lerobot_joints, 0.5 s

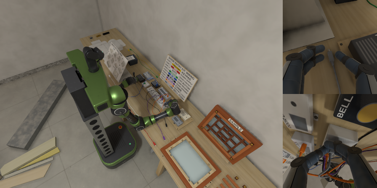R joints 17 16 96 57 -80 162, 592 -190 66, -2 64 -77, -93 -30 -23, 0, tips 0 -9 144, 12 -3 142, -12 15 148. L joints -10 -11 123 -32 -65 148, 480 314 43, 19 75 -63, 93 -34 -13, 22, tips 0 20 145, 12 -19 147, -12 -19 147. Torso joints 558. Base. Camera -102 -810 1360, 33 52 -79, 85 -53 0
{"right_j1.pos": 16.6, "right_j2.pos": 15.7, "right_j3.pos": 96.2, "right_j4.pos": 56.7, "right_j5.pos": -80.3, "right_j6.pos": 162.4, "right_grip.pos": 0, "right_thumb_x.pos": 0.0, "right_thumb_y.pos": -9.4, "right_thumb_z.pos": 144.2, "right_index_x.pos": 11.5, "right_index_y.pos": -3.2, "right_index_z.pos": 142.3, "right_middle_x.pos": -11.5, "right_middle_y.pos": 14.9, "right_middle_z.pos": 147.6, "left_j1.pos": -9.8, "left_j2.pos": -11.5, "left_j3.pos": 122.7, "left_j4.pos": -31.6, "left_j5.pos": -65.3, "left_j6.pos": 148.4, "left_grip.pos": 17, "left_thumb_x.pos": 0.0, "left_thumb_y.pos": 19.8, "left_thumb_z.pos": 145.1, "left_index_x.pos": 11.5, "left_index_y.pos": -18.9, "left_index_z.pos": 146.6, "left_middle_x.pos": -11.5, "left_middle_y.pos": -18.9, "left_middle_z.pos": 146.7, "t1.pos": 558.5, "forward.pos": 0.0, "left.pos": 0.0, "turn_left.pos": 0.0}

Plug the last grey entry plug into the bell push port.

{"right_j1.pos": 16.6, "right_j2.pos": 15.6, "right_j3.pos": 96.0, "right_j4.pos": 56.7, "right_j5.pos": -80.3, "right_j6.pos": 162.2, "right_grip.pos": 16, "right_thumb_x.pos": 0.0, "right_thumb_y.pos": -18.7, "right_thumb_z.pos": 145.5, "right_index_x.pos": 11.5, "right_index_y.pos": 17.3, "right_index_z.pos": 145.9, "right_middle_x.pos": -11.5, "right_middle_y.pos": 20.9, "right_middle_z.pos": 146.8, "left_j1.pos": -11.0, "left_j2.pos": -10.6, "left_j3.pos": 117.7, "left_j4.pos": -36.1, "left_j5.pos": -65.3, "left_j6.pos": 154.6, "left_grip.pos": 17, "left_thumb_x.pos": 0.0, "left_thumb_y.pos": 19.9, "left_thumb_z.pos": 145.1, "left_index_x.pos": 11.5, "left_index_y.pos": -18.5, "left_index_z.pos": 146.6, "left_middle_x.pos": -11.5, "left_middle_y.pos": -19.1, "left_middle_z.pos": 146.8, "t1.pos": 558.4, "forward.pos": 0.0, "left.pos": 0.0, "turn_left.pos": 0.0}
